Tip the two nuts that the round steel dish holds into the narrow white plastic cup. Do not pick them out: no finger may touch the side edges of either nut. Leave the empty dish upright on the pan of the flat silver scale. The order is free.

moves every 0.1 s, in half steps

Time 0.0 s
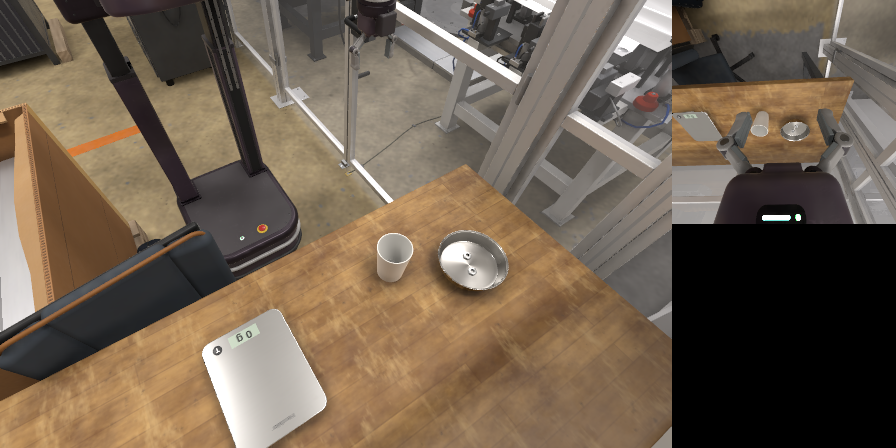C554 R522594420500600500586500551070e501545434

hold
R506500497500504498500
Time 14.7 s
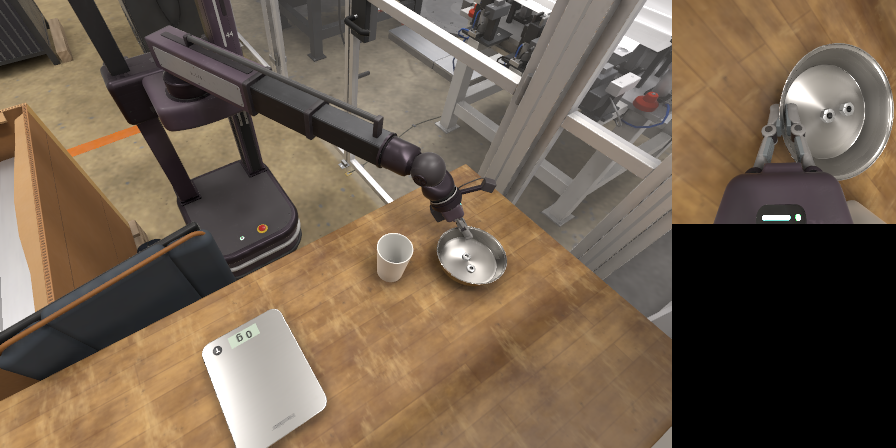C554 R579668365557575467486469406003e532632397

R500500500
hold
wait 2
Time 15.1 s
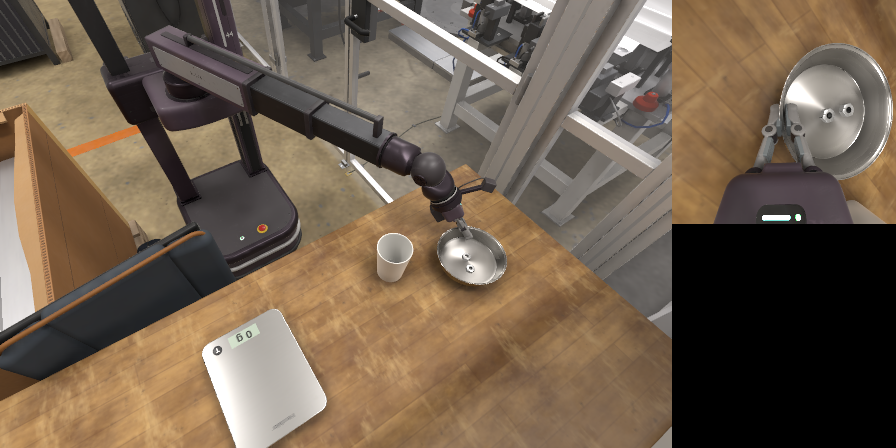C554 R579668365557575467486469406003e532632397

R500490500e500490500
R500474500e500472500
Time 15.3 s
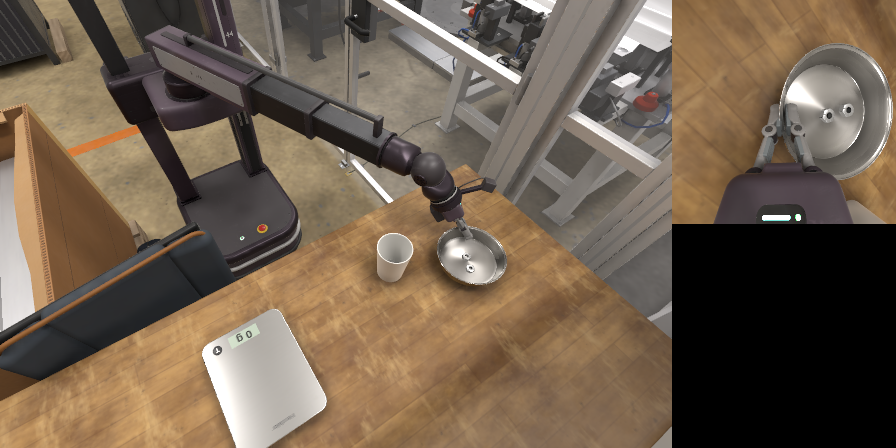C554 R579668365557576467486469406003e532631397

R500454500e498460502
R500444500e497456505
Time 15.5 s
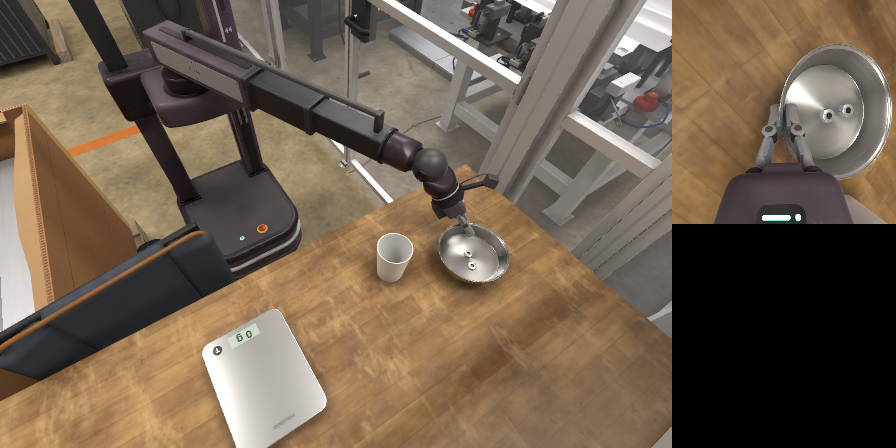C554 R579663365557575467486469406003e532627397

R498440500e495456505
R498444500498500502500e497456505
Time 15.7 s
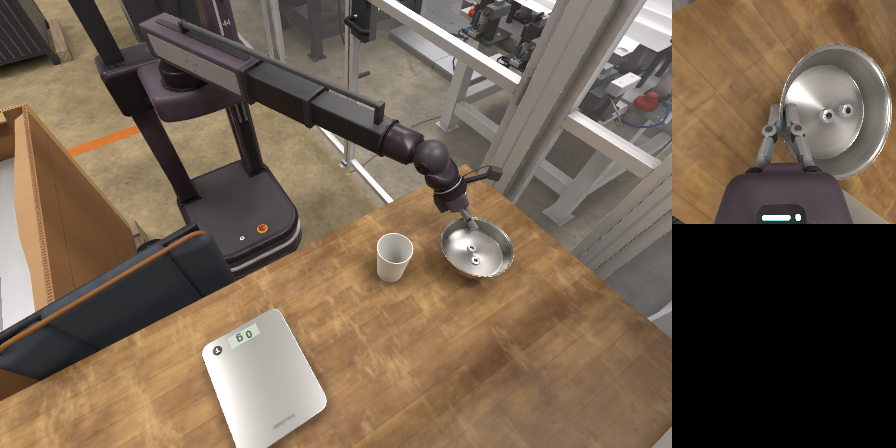C554 R579658365558574467486469406003e531621397

R498448500e500456502
R500458500e504456499
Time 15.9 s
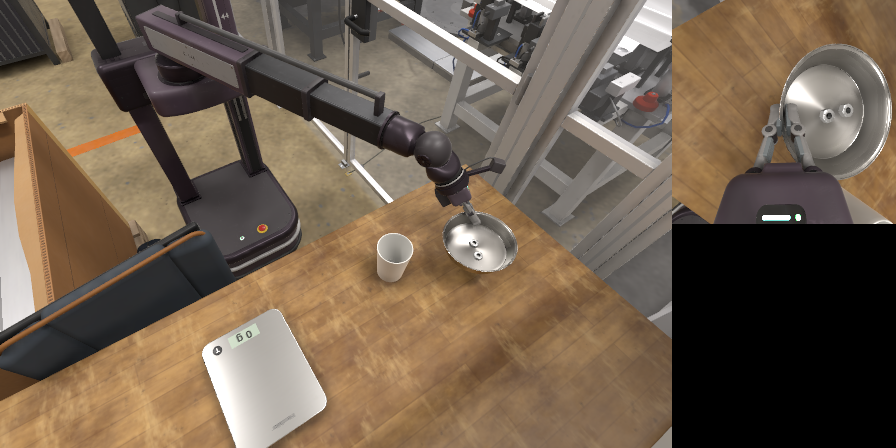C554 R579653365558575466486468406003e531616397

R500474500e506472497
hold
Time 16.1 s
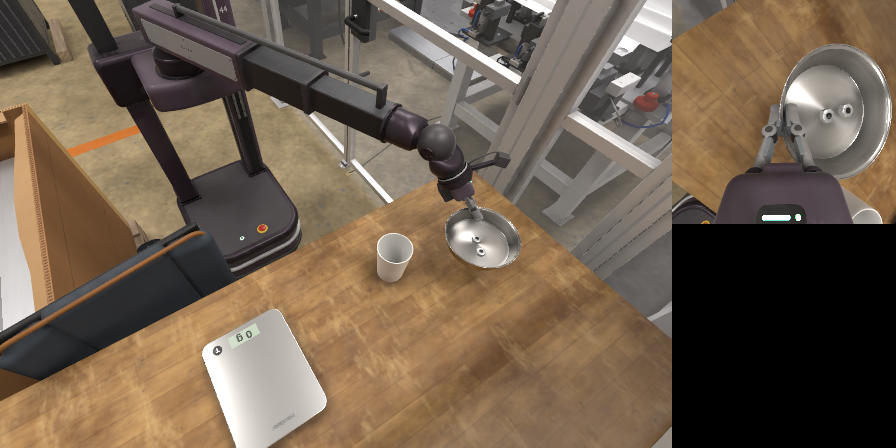C554 R579650365556576467486469406003e532613397

hold
hold
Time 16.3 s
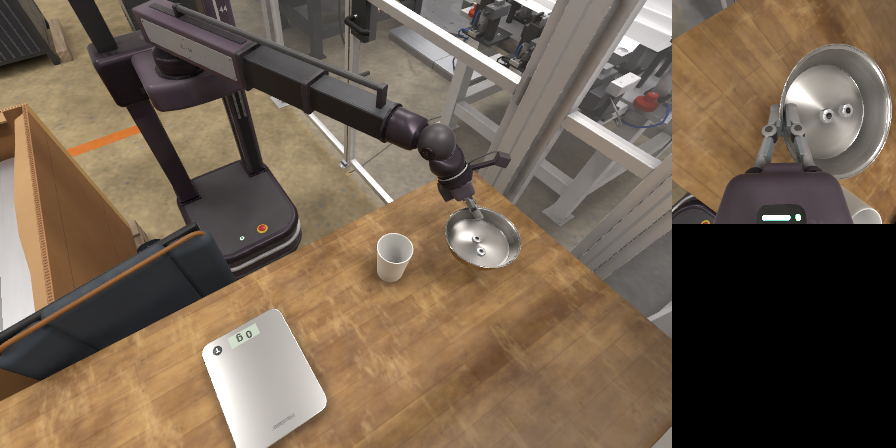C554 R579650365556576467486469406003e532613397

hold
R492498501504500497500
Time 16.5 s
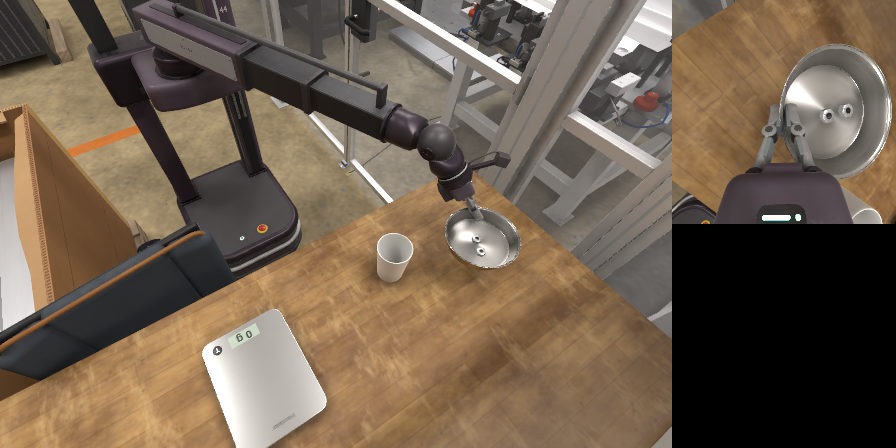C554 R579650365557576467486469406003e532613397

R485496505509500492500
R479494509514500488500
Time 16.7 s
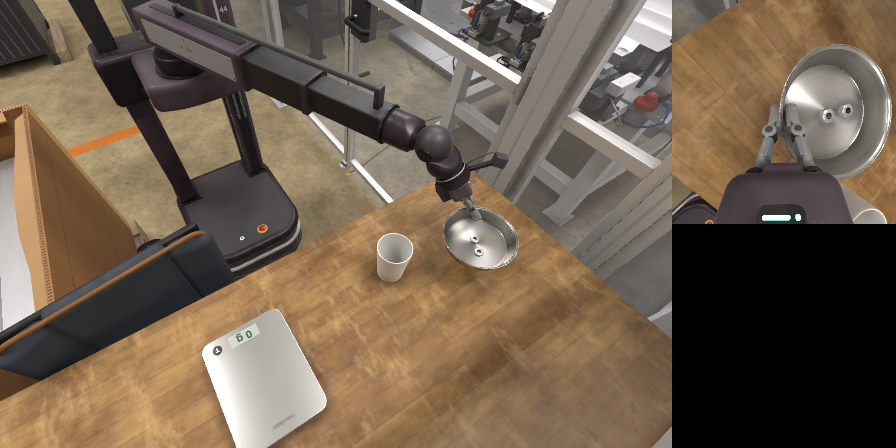C554 R578650365559575470485473405003e529613396

R476492514520502485500
R473490519525502482500
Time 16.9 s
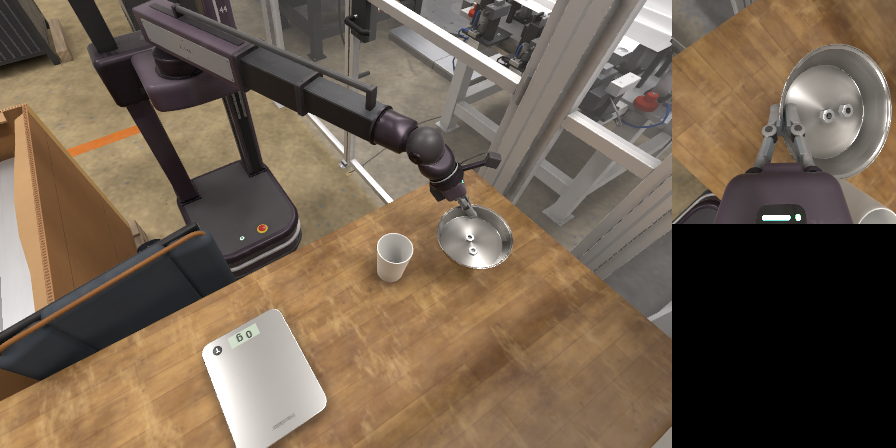C554 R575649367563574475484481403003e525613395

R473488523527502481500
R474484527527502481500
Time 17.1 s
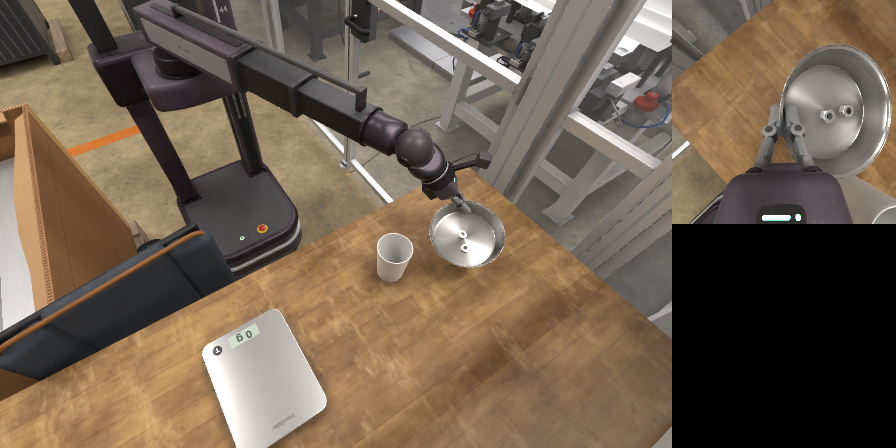C554 R572648369568572483482494402003e520613394

R477480530527500479500
R477478530527500479500
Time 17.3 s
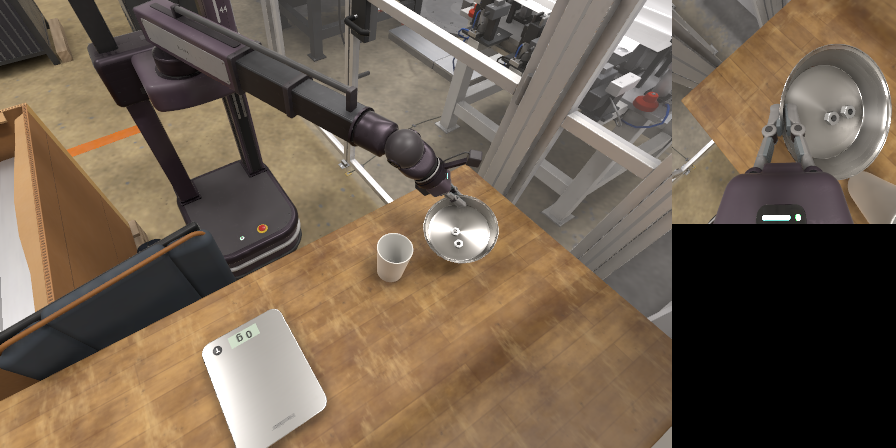C554 R570646373573568490482506402003e515613394

R476474528527502479500
R476470524525500478500
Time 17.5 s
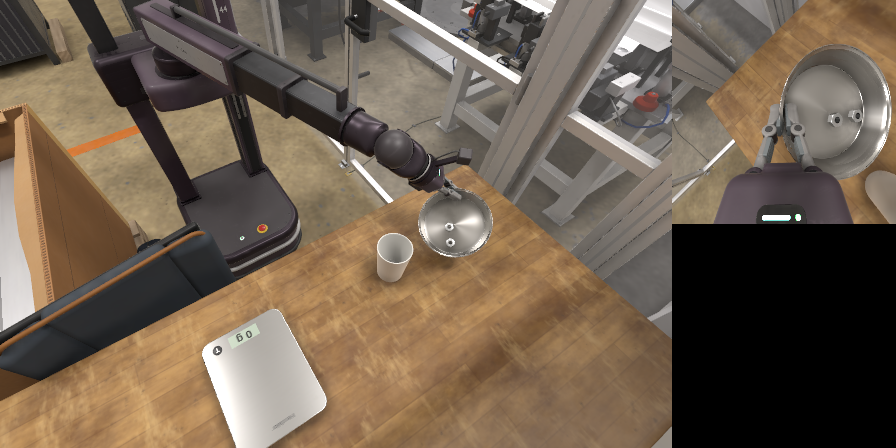C554 R567643376578562497482518403003e511613394

R473466521524496476500
R468460515522494474500
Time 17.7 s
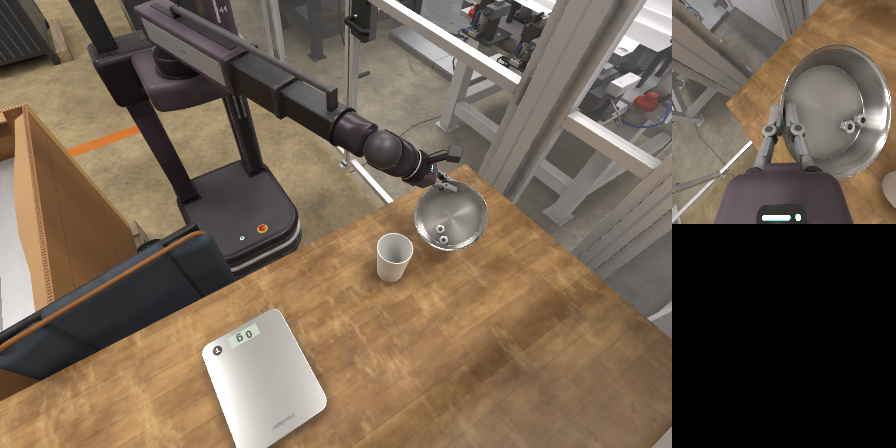C554 R565640378583555503485528405003e506613394

R465456512522492472500
R460454504520492472500
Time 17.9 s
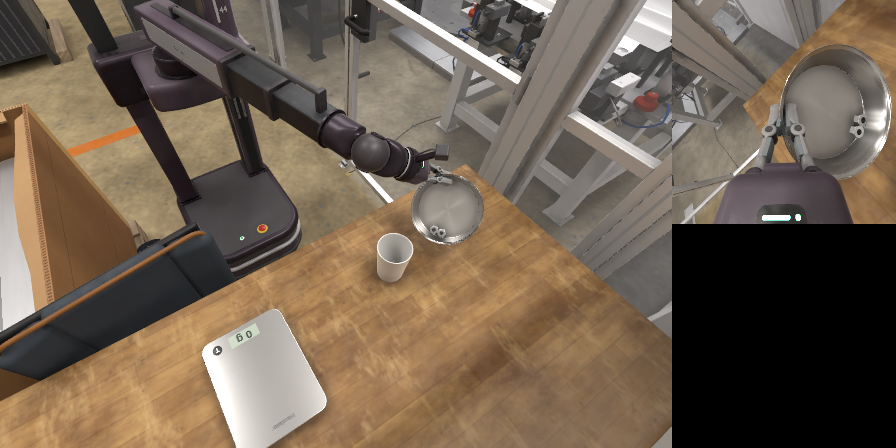C554 R561635380588546510491538408003e500613393

R455452495520494472500
R447450486520496472500
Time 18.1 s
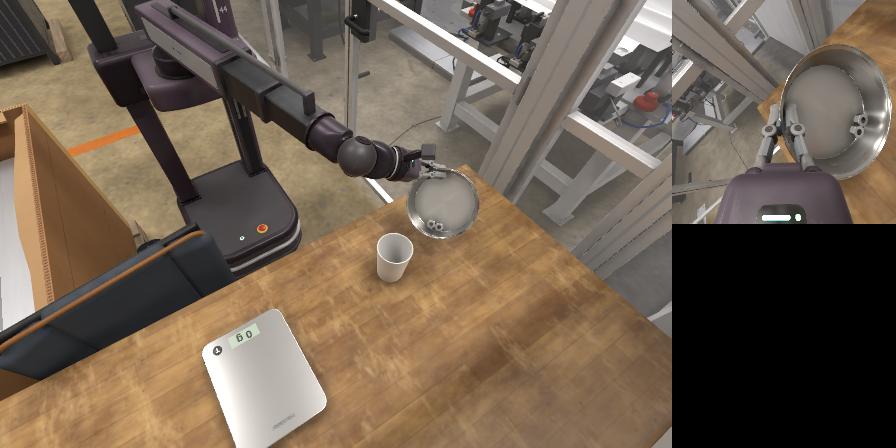C554 R556630379592536515498545411003e494613390

R440448479520496472500
R441452471518496475500
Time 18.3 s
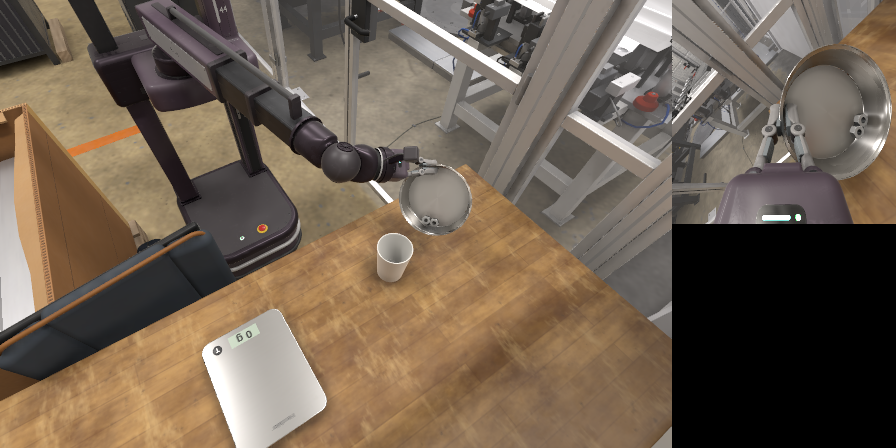C554 R549625377595525519504552415003e487613387

R444458468515498479500
R457470473512500486500
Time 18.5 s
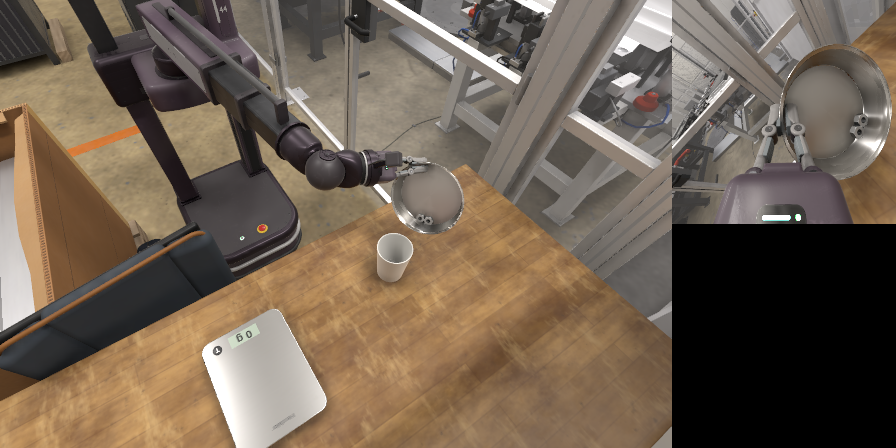C554 R543621373596516521509557418003e481613383

R471480480509500491500
R486490490
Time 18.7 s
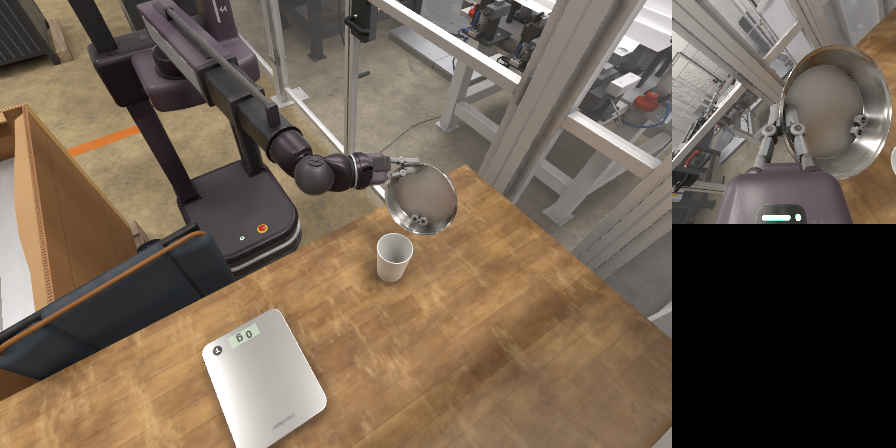C554 R540619371597511522511559420003e478613381

hold
R500498502500500500500
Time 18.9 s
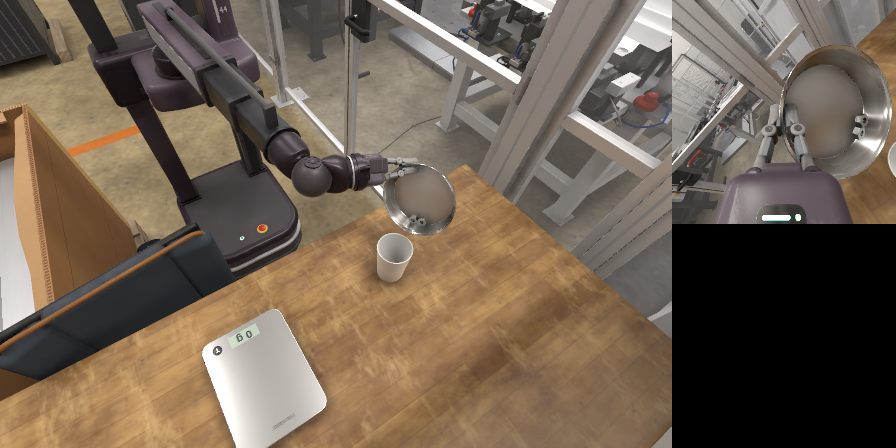C554 R539618371597511522511560420003e477613381

hold
R498496498502500498500
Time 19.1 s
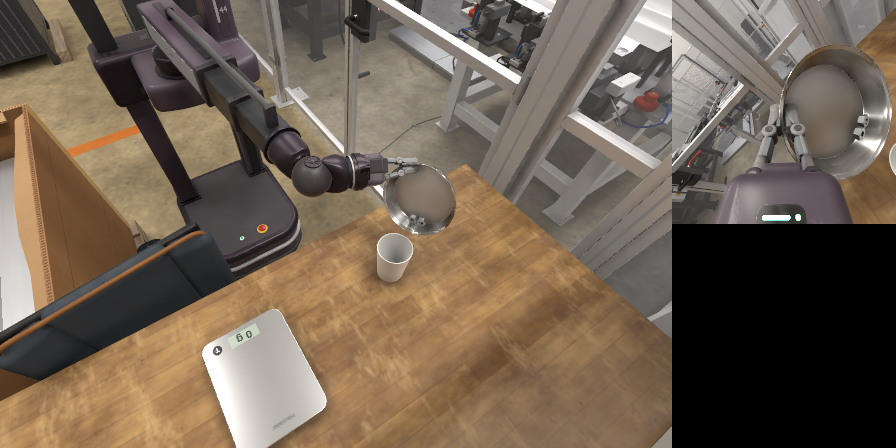C554 R539618371597511522511560421003e477613381

R492492487505500495500
R484486476511500494500
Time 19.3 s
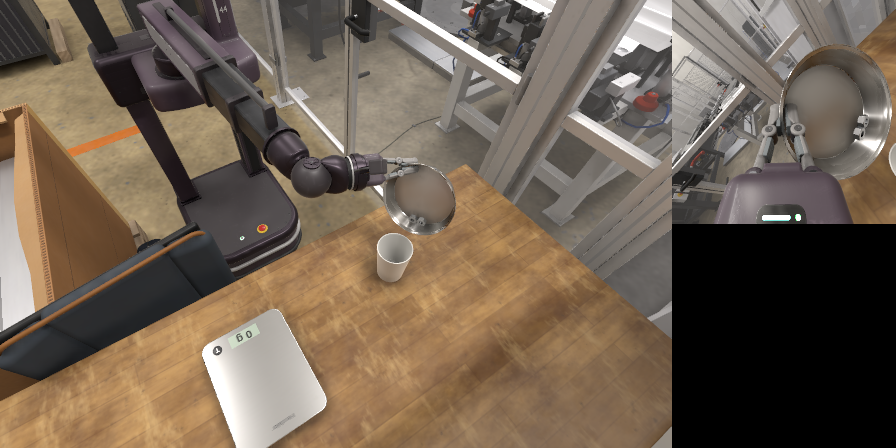C554 R539618370597509522512561422003e477613380

R480482463519502493500
R479478455525504494500
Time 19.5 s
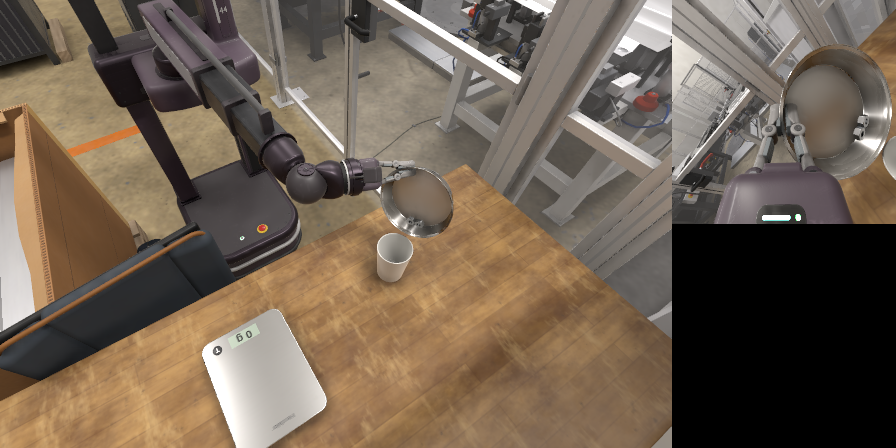C554 R536616366597505522513566426003e475613376

R482480454530504495500
R485482456532502499500
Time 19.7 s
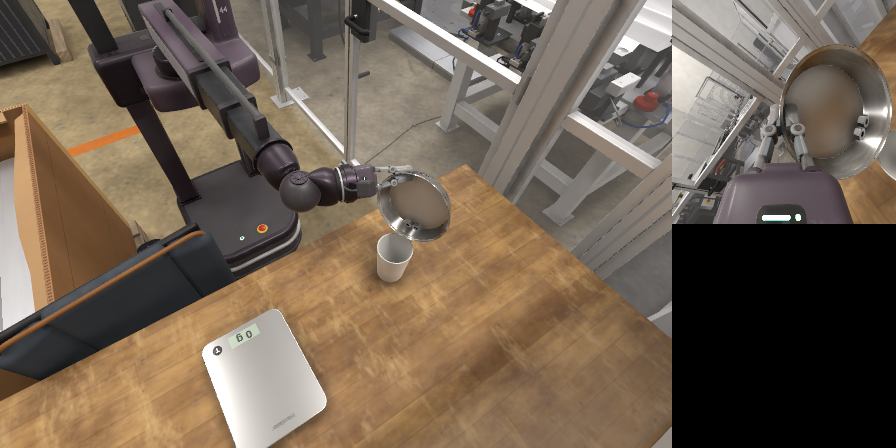C554 R534614361598501521513574434003e473613372

R490486463530502499500
R493486471526502498500
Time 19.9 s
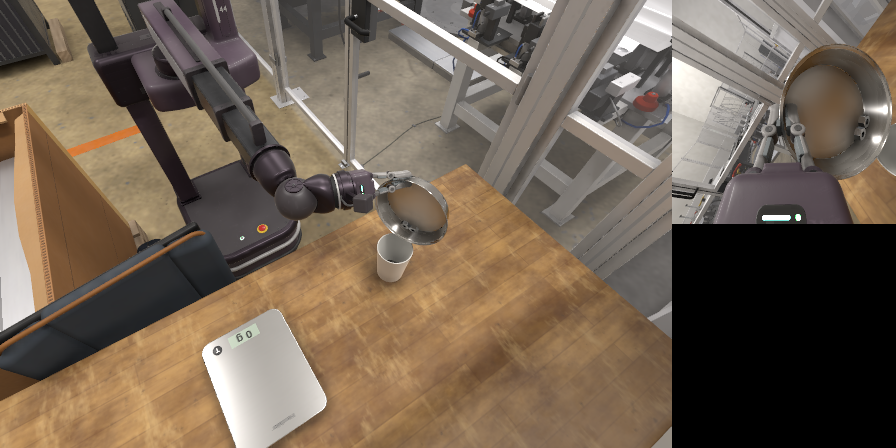C554 R533613357598499521512582443003e472613368

R496488474524500498500
R494490475524500498500
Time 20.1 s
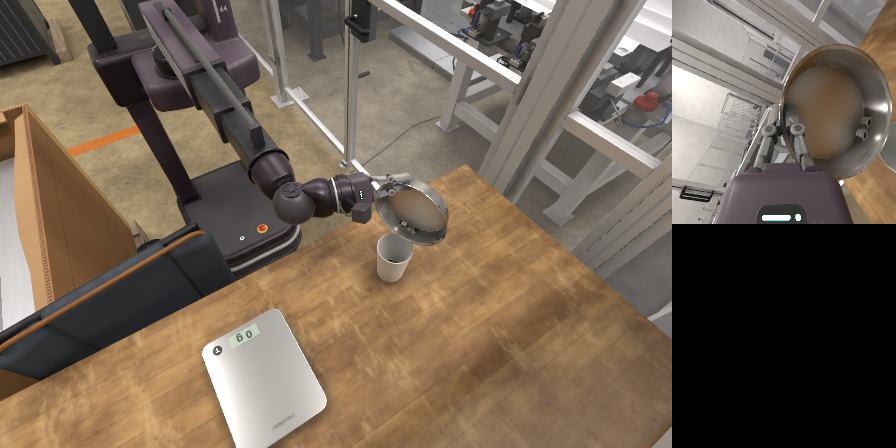C554 R533611354598497520513586451003e472613366

R494490475524500498500
R496490476524500498500
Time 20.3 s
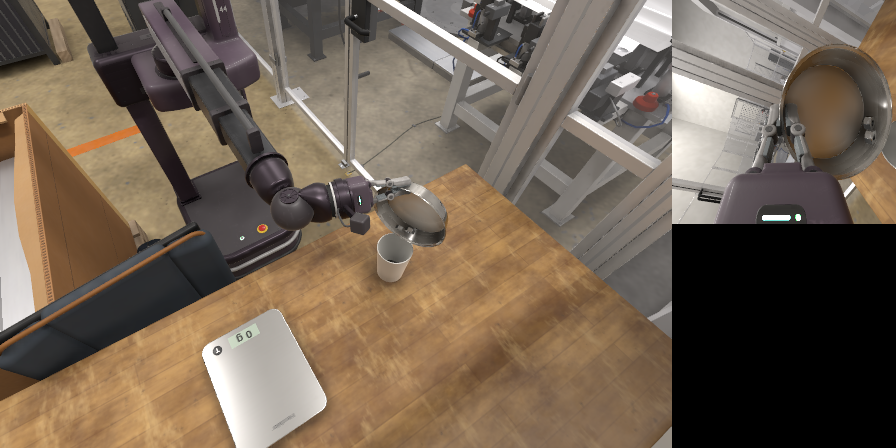C554 R532611351598495520513591459003e471613363

R496490476524498498500
R494488475522498496500
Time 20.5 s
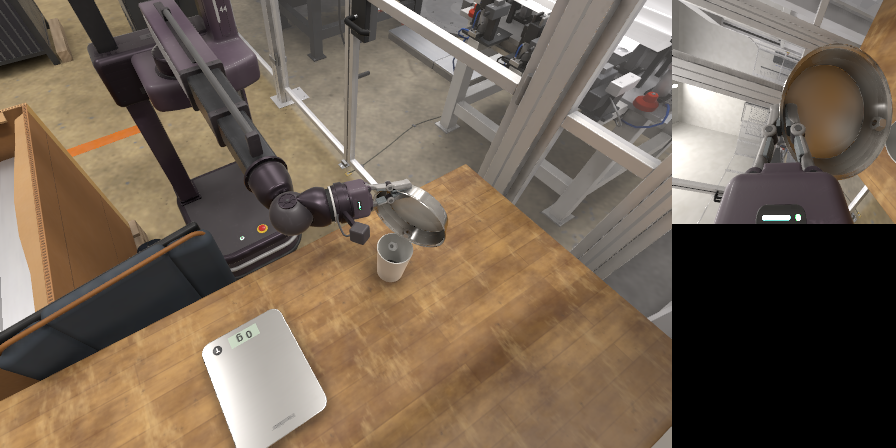C554 R531610348598493520513594468003e471613361

R488480476519500491500
R482470479518500485500
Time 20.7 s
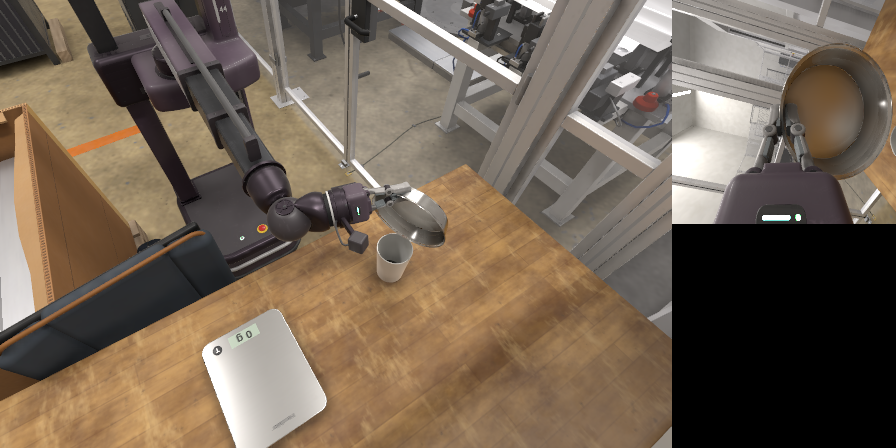C554 R530608345597489520515596475003e471613358

R479462481517502479500
R479460483515502477500
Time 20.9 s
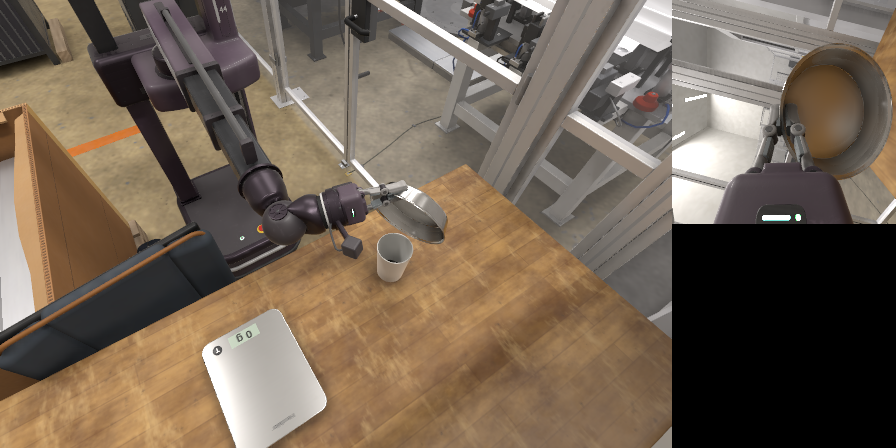C554 R528604343597481518522596481003e469613357

R482466487511502482500
R486476490508502487500
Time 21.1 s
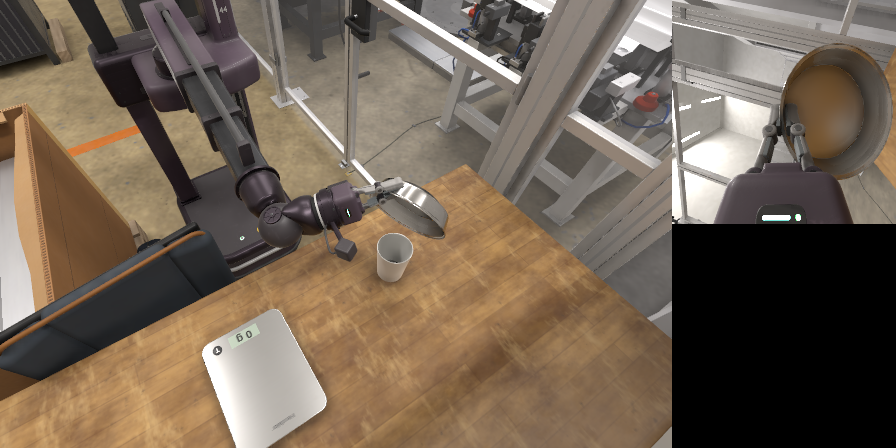C554 R526601342595474517529595485003e468613356

R493486495
hold
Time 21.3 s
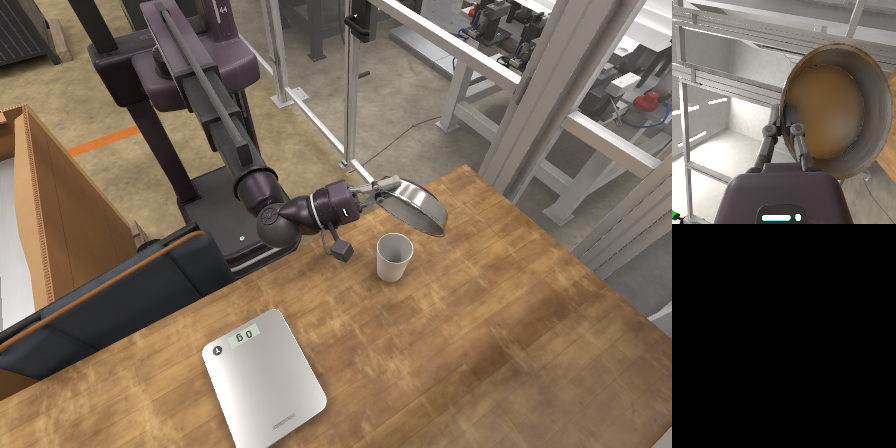C554 R525599341594471516531594486003e467613356

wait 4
R500496502
R500496502502500498500
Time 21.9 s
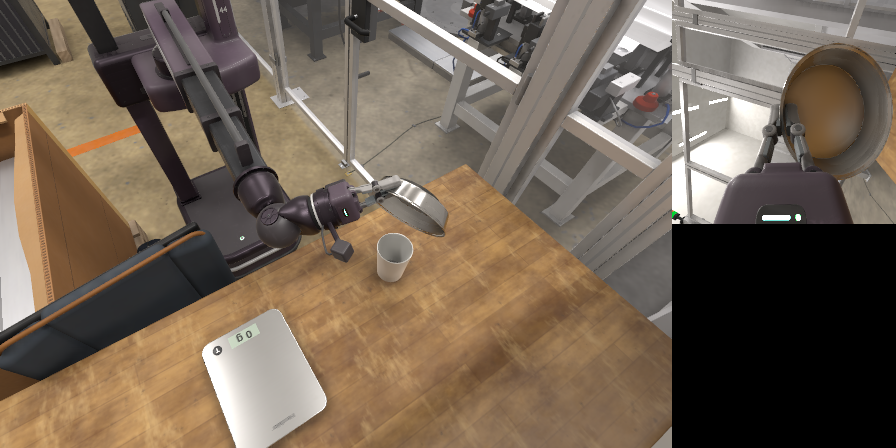C554 R525599341594471516531594486003e467613356

hold
hold
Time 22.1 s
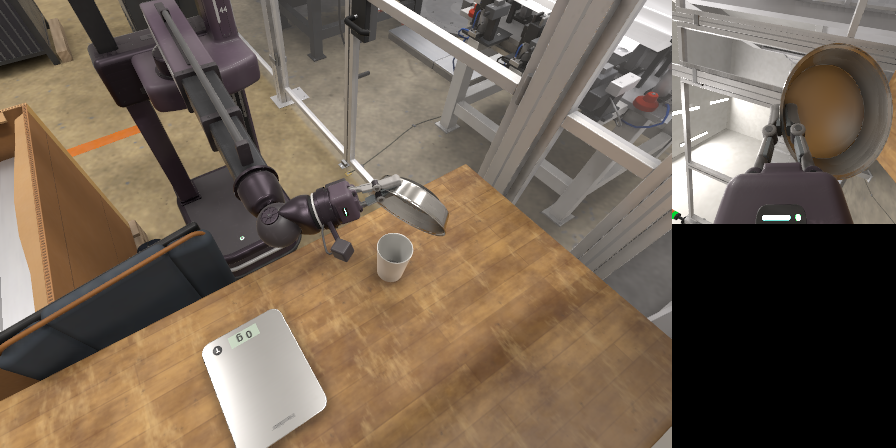C554 R525599341594471515532594487003e468613356

R495506495495502505500
R488516490489504510500
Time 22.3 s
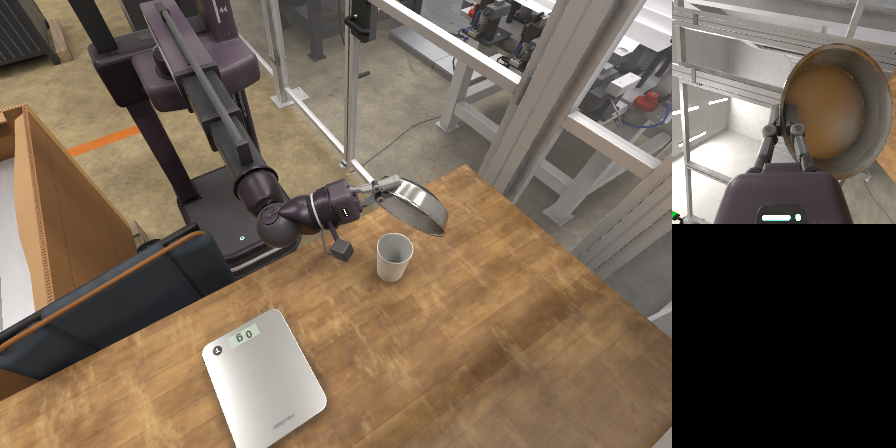C554 R525600341595472515530594485003e467613356

R481526485486508512500
R476534480481510517500
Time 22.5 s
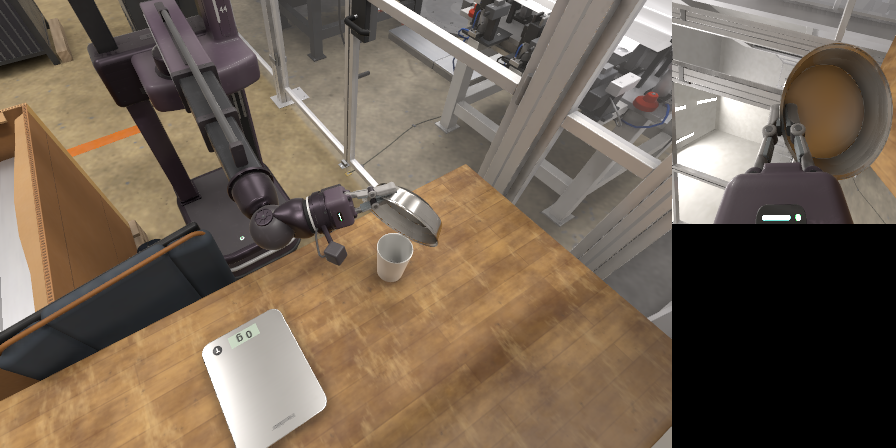C554 R523602339597478514525595479003e465613355

R472540478477510520500
R470542477475510522500
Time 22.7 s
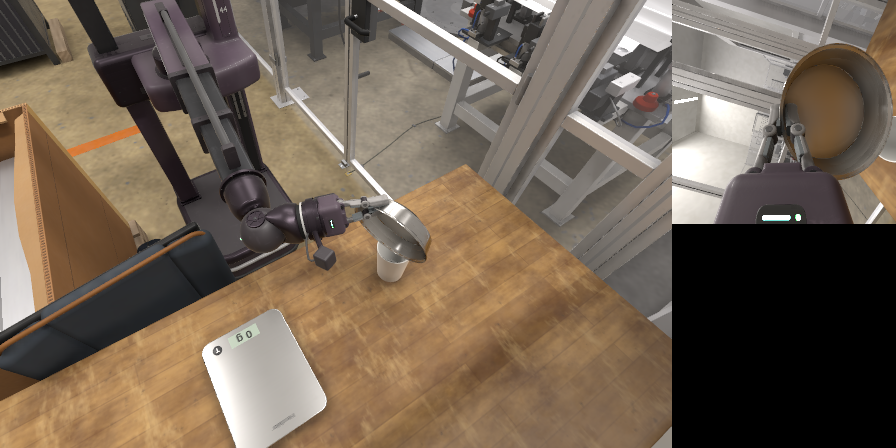C554 R520607337598487512516594470003e461613354

R470544475474510525500
R470542475474508525500
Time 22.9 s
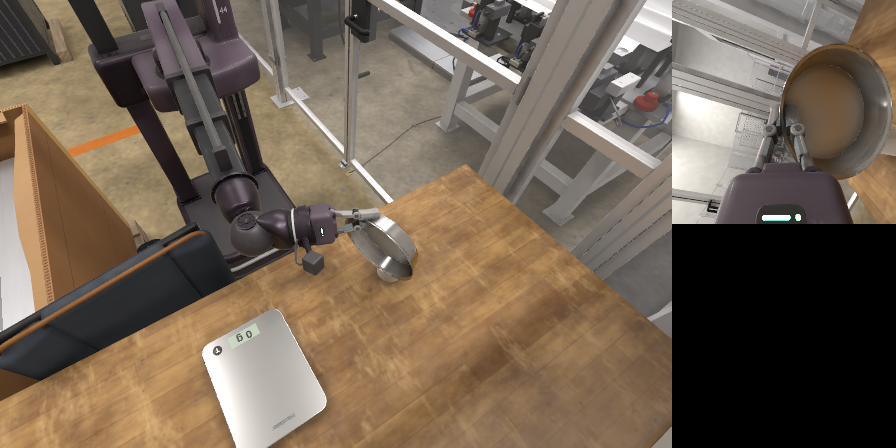C554 R516612334600497509506592460003e458613353

R470542475474508525500
R469544473474508525500
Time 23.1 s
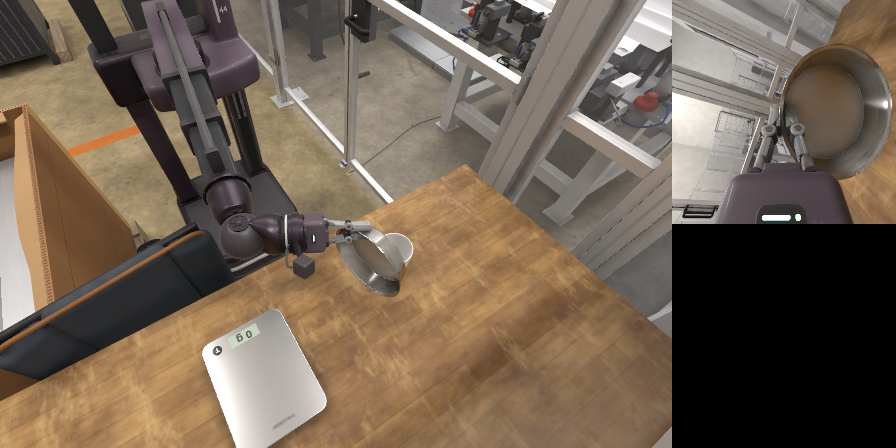C554 R513617331600507506496587451003e455613352

R470542475474506525500
R470542475474506525500
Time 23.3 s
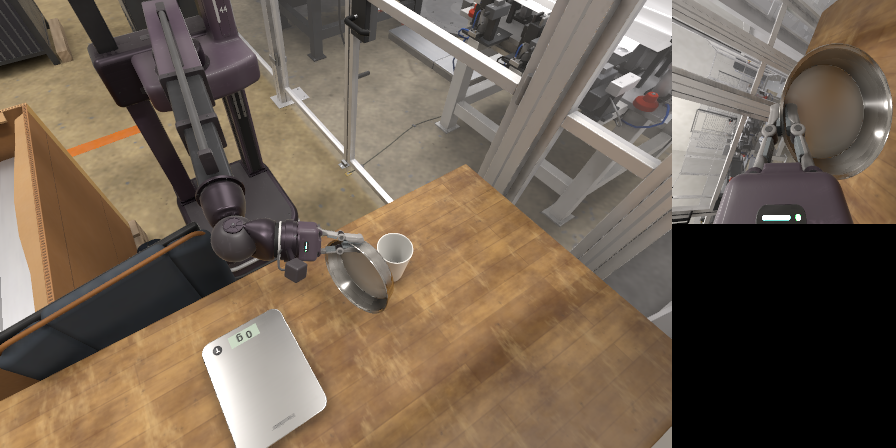C554 R510621328599517502487581443003e452613351

R470540475472506525500
R470538475472504525500
